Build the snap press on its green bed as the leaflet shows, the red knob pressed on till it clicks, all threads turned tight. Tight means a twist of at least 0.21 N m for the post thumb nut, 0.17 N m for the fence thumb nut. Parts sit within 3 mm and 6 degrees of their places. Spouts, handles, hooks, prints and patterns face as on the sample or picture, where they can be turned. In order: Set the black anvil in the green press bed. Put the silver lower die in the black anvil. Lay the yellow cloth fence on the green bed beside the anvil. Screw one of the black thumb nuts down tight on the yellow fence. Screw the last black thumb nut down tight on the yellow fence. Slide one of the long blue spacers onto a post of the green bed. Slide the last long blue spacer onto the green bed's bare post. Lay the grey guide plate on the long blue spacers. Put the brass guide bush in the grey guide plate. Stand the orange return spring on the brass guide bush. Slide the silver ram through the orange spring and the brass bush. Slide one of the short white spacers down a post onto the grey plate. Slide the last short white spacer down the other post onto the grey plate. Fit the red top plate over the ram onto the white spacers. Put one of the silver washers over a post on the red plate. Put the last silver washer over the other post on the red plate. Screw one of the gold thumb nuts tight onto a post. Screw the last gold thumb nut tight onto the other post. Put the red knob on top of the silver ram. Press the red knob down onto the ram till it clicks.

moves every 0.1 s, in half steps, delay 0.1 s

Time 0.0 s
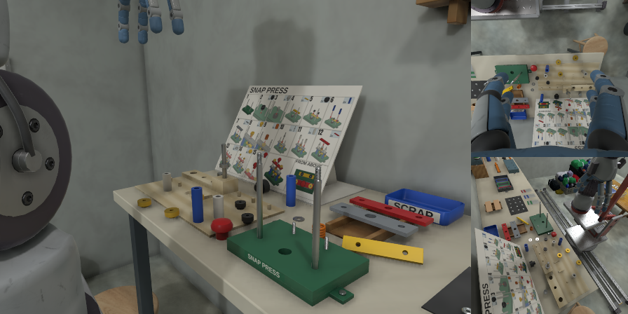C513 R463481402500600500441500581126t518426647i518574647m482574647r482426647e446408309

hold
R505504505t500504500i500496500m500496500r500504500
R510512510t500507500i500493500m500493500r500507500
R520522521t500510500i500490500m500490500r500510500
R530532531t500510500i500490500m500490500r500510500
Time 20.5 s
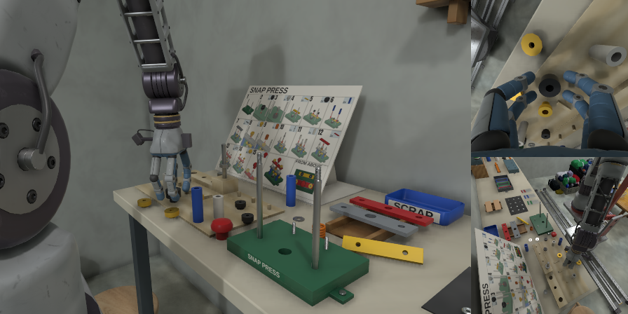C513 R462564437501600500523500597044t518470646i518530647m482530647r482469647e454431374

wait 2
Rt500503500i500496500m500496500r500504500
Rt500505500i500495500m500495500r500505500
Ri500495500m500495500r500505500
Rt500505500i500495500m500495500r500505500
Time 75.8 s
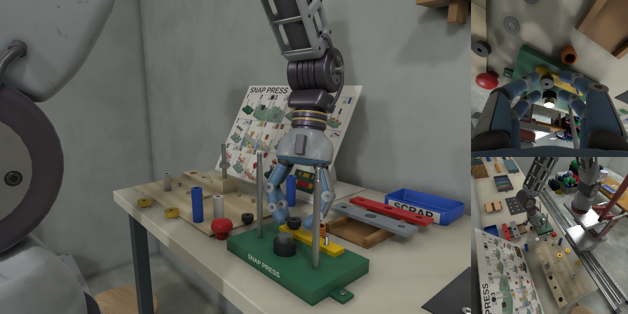C513 R524559382487596474595505469030t518477647i518523647m482523647r482477647e490428353

R504502499506380501500
R502500500508378500500
R502500502507378503500
R504500499507380503500
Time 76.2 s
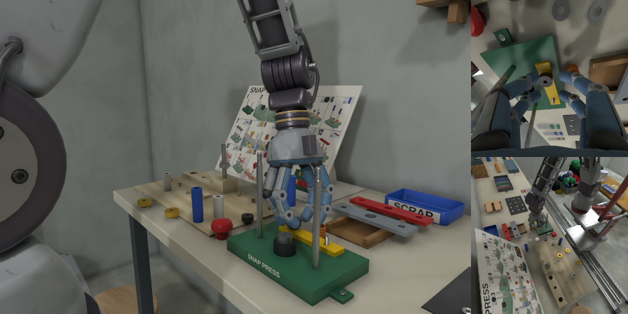C513 R526559383507597477586506551031t518476647i518523647m482523647r482477647e483424352

R506502499506382501500
R506504499506398501500
R504506501504420501500
R502504502502454502500
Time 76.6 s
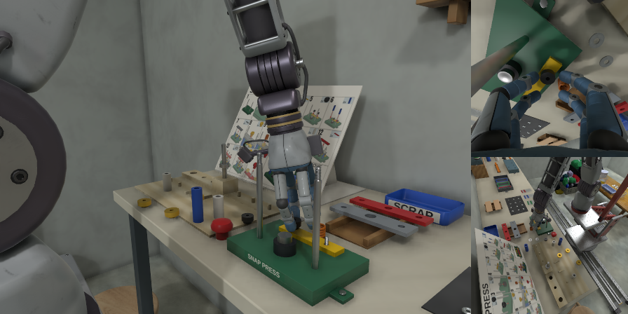C513 R527560383519598492523503597031t518477647i518523647m482523647r482477647e480420347

hold
R500500502500496500500
hold
hold
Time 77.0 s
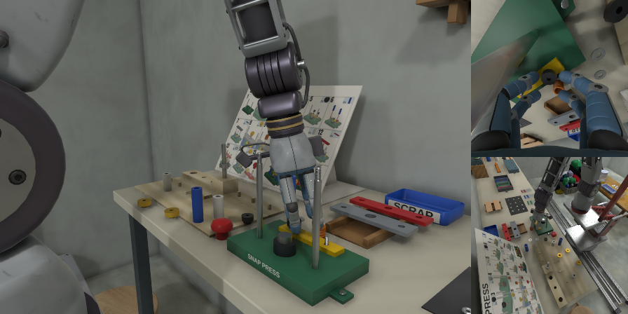C513 R527560383520598498503502600031t518477647i518523647m482523647r482477647e480420346

Rt500504500i500496500m500496500r500504500
Rt500505500i500493500m500495500r500506500
Rt500505500i500495500m500495500
Rt500501500i500495500m500495500r500506500
Ri500499500m500495500r500505500
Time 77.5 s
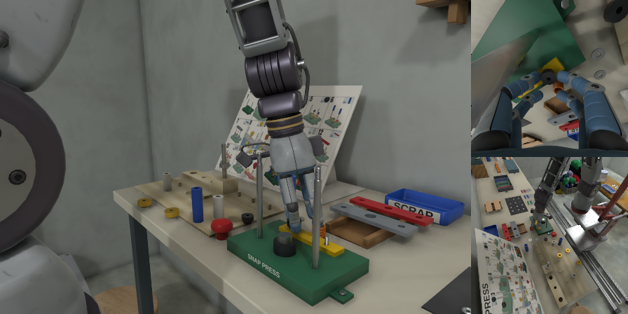C513 R527560383520598498503502600023t518480647i518519647m482519647r482482647e480420346

Rt500506498i500493498m500494498r500506498
Rt500514495i500482493m500485493r500515493
Rt500521491i500472487m500476488r500524487
R500500498500516500500t500522490i500471485m500478488r500522488
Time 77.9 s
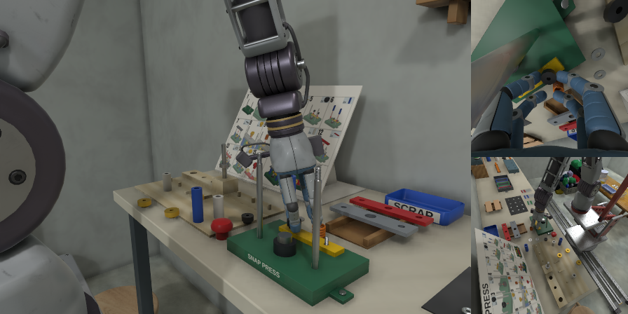C513 R527560383520598498503502600020t518481647i518517647m482511644r482490645e480420346

R499500496498542500500t500522490i500470485
R498500492496572499500m500483491
R496500491494596499500
R494498491493610497500
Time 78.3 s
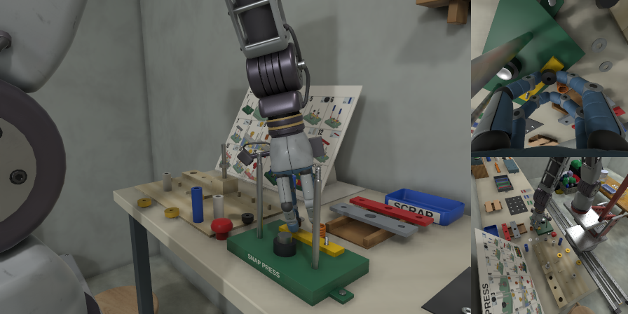C513 R527560382519598491528503596018t518483646i518516646m482505642r482495642e480421347

R492500491493616497500
R489498494493618497500
R489498496494618499500
R487498498494618499500
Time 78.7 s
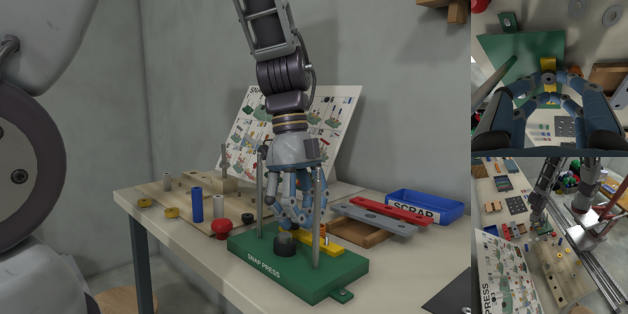C513 R525560380507597476588506548018t518483646i518516646m482505642r482495642e483424351

R488500500494618499500
R486500503494618499500
R489498506494616499500
R489498508494616499500
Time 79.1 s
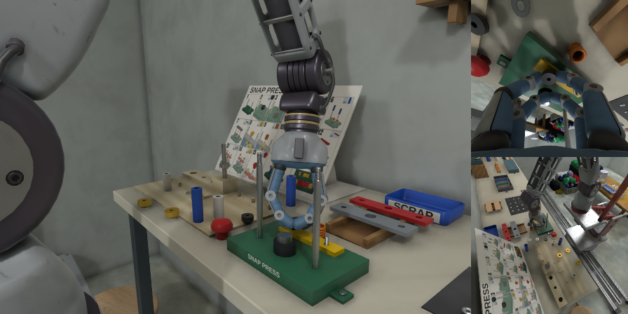C513 R522560380487596474595505468018t518483646i518517646m482505642r482495642e489427352

R492500510494618499500
R494500511494618499500
R496500513494616499500
R499500515494616499500
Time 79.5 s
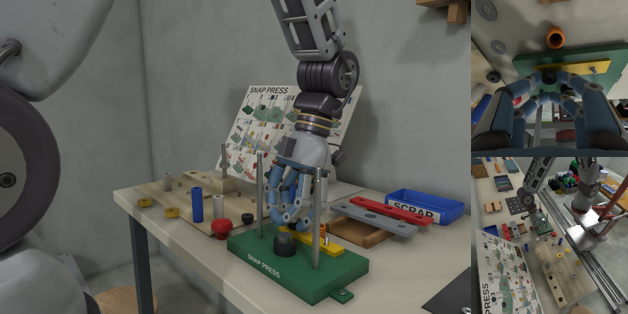C513 R520560382471595488542501409017t518483646i518517646m482505642r482495642e493427349

R501500514493616497500
R503500514493616497500
R504500511493616497500
R508500511494618499500t500519492i500469484
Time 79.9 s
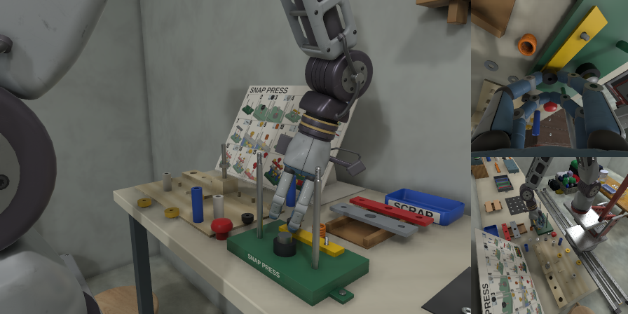C513 R520560385471595508463496407017t518484646i518517647m482505642r482495642e493425344

R510500508494618499500
R507502507496592499500
R503500504498548500500
R500500502498514500500
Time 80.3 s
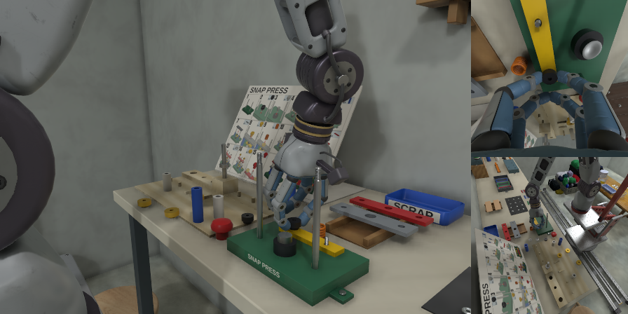C513 R522560387484596522409494459017t518484646i518517647m482505642r482495642e489422340

hold
hold
Rt500515494i500475489m500487494r500513494
R498498500500500500500t500505498i500491497m500495498r500505498
R498498500500498500500t500499500i500501500m500500499r500499500
